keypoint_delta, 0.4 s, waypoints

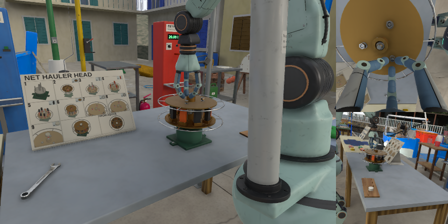R 76 189 800, 3 100 6, 0 6 -100, 17, tips 0 -17 146, 14 8 147, -14 8 147. Base. Camera 403, 1 31 95, 100 -2 0

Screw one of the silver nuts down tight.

R500515500501500490501499510t500505500i495498500m504498500
